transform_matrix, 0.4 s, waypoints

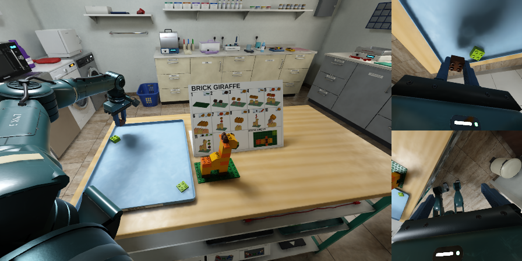R 422 -201 315, 0 0 -100, 0 -100 0, 110. L 428 686 82, -3 23 -97, -99 -16 -1, 30. Base. Camera 103 47 482, 68 43 -59, 54 -84 0
right matrix: 1.000 0.000 -0.001 0.422 0.000 -1.000 0.000 -0.201 -0.001 0.000 -1.000 0.315; gripper: 0.110
left matrix: 0.160 -0.987 -0.030 0.428 -0.961 -0.163 0.225 0.686 -0.227 -0.007 -0.974 0.082; gripper: 0.030
base: 0.000 0.000 0.000

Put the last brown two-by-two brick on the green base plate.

right matrix: 1.000 0.000 0.000 0.422 0.000 -1.000 0.000 -0.201 0.000 0.000 -1.000 0.315
left matrix: 0.562 -0.819 -0.115 0.422 -0.798 -0.574 0.185 0.574 -0.218 -0.012 -0.976 0.115; gripper: 0.000
